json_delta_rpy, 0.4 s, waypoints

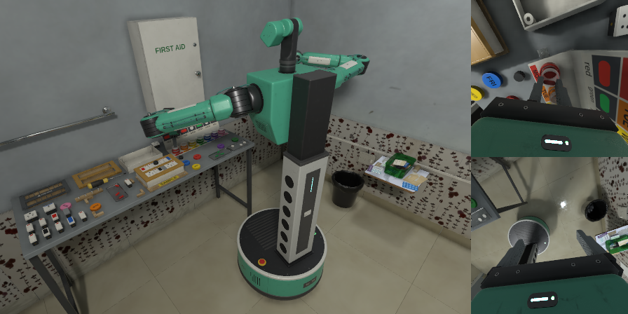R 404 -362 1075, 0 0 -100, -1 -100 0, 110. L 586 430 825, 0 0 -100, 96 -28 0, 25. Base. Camera -867 780 1605, 75 -40 -53, -49 -87 -3

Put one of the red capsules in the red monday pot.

{"right": {"position": {"x": -0.2, "y": 0.0, "z": 0.1}}, "left": {"position": {"x": 1.2, "y": 2.8, "z": -3.9}, "rotation": {"roll": 0.0, "pitch": 0.1, "yaw": -0.5}, "grip": 0.37}, "base": {"forward": 0.0, "left": 0.2, "turn_left": 0.0}}
